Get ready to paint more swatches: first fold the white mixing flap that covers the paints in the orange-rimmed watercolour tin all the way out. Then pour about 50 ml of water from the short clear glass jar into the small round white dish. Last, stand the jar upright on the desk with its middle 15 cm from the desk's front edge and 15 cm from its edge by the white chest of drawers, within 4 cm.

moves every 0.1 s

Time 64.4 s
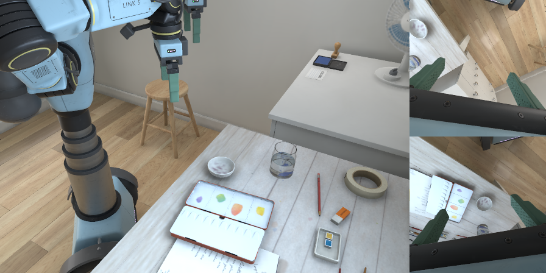C535 R477586424499600500474499597110e427535369 L490579499500600500475500597110e441537555

hold
R500502500 L500502500
R500508500e500508500 L500508500e500508500
R500515500e500516500 L500515500e500516500
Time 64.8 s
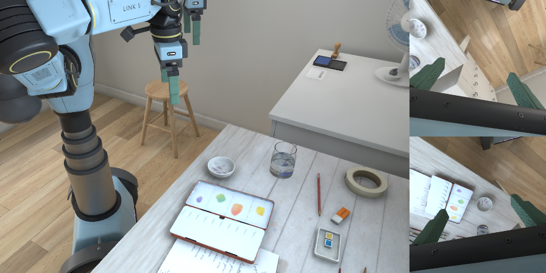C535 R477589424499600500474499597110e427536369 L489582499500600500475500597110e442538556

R500521500e500521500 L500521500e500521500
R500525500e501522499 L500525500e501522501
R500525500e501522499 L500525500e501522501
R500521500e500520500 L500521500e500520500
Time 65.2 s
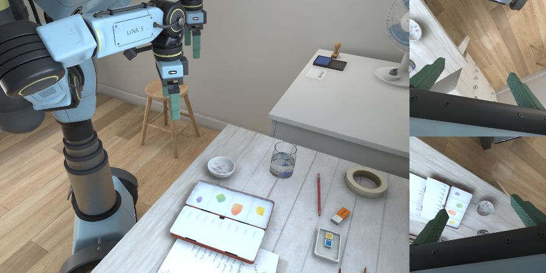C535 R477600424499600500474499597110e428546369 L490592499500600500475500597110e442548556

R500520500e500520500 L500520500e500520500
R500520500e500520500 L500519500e500520500
R500519500e500519500 L500518500e500520500
R500518500e500519500 L500519500e500519500
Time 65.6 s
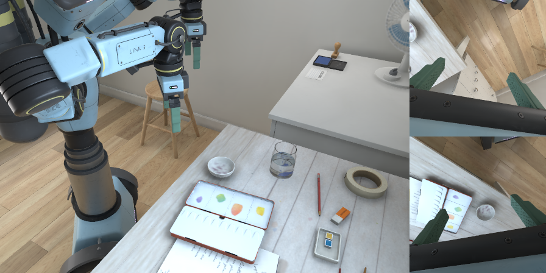C535 R477608424499600500474499597110e428554369 L489601499500600500475500597110e442557556

R500518500e500519500 L500519500e500519500
R500519500e500519500 L500519500e500519500
R500516500e499518501 L500516500e499518499
R500510500e498514501 L500509500e498514498
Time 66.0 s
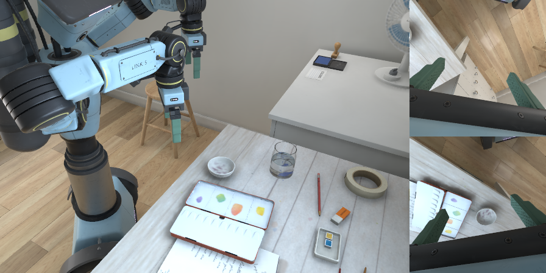C535 R477616424499600500474499597110e428563369 L490608499500600500475500597110e442565556

hold
L500500500
R500500500
hold
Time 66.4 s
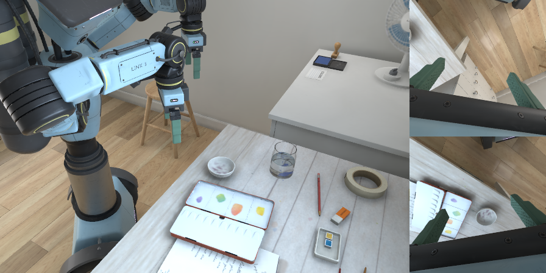C535 R477616424500600500474500597110e427564369 L490608499500600500475500597110e441566555

hold
R511509490498505501486
R523517479495511501469
R529522474494513501500
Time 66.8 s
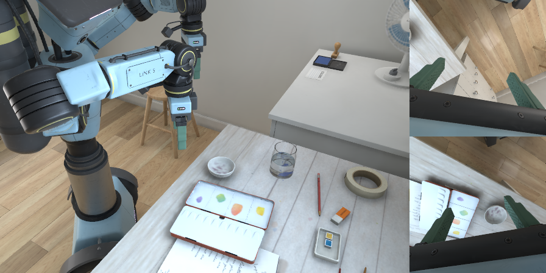C535 R484621419498600496485504599082e430564370 L490608499500600500475500597110e442567555

R531523472493514501473
R532523471493515501500
R533524470493515501480
R533524470492515500500
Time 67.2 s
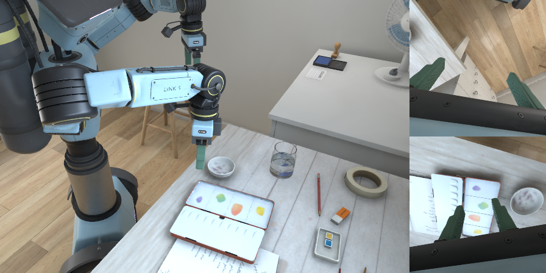C535 R498631406493599487507514599045e438564374 L490608499500600500475500597110e441566555

R533524470492515499480
R532523471492515499500
R532522472493514499484
R530520474493513499500
